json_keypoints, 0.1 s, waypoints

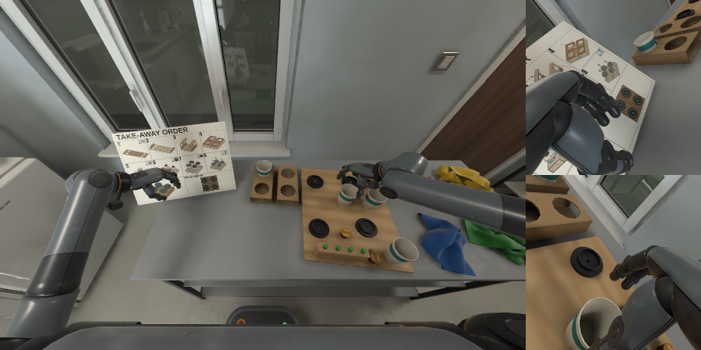R 548 -339 116, 0 0 -100, 94 35 0, 88, tips 17 -5 123, 28 99 125, 6 99 125, -13 41 66. L 507 341 134, 13 -21 -97, -77 60 -23, 44, tips 17 -17 124, 26 -77 124, 6 -77 124, -15 -77 121. Base. Head 0 49. Camera 128 -1 654, 66 0 -75, 0 -100 0
{"right": {"points": [548.4, -339.0, 235.8, 497.8, -357.8, 115.8, 598.6, -319.6, 115.7], "thumb": [17.1, -5.4, 123.5], "index": [28.4, 98.9, 124.8], "middle": [5.6, 98.7, 124.8], "ring": [-13.1, 40.5, 66.4]}, "left": {"points": [491.7, 366.3, 250.7, 482.9, 360.1, 127.0, 531.8, 322.1, 141.8], "thumb": [16.7, -17.0, 123.6], "index": [26.3, -77.2, 124.3], "middle": [5.6, -77.1, 124.4], "ring": [-15.3, -77.2, 121.4]}, "base": [0.0, 0.0, 0.000], "head": [0.001, 0.849]}

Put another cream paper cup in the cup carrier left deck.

{"right": {"points": [547.3, -346.7, 235.8, 495.3, -365.8, 116.2, 597.1, -327.6, 115.3], "thumb": [17.0, -5.4, 123.5], "index": [27.9, 98.5, 124.6], "middle": [5.6, 98.8, 124.8], "ring": [-13.2, 40.6, 64.7]}, "left": {"points": [491.4, 367.1, 250.3, 482.4, 360.5, 126.6, 531.4, 322.5, 141.6], "thumb": [16.7, -17.2, 123.6], "index": [26.6, -76.6, 124.3], "middle": [5.6, -76.6, 124.4], "ring": [-15.5, -76.8, 121.3]}, "head": [-0.012, 0.850]}
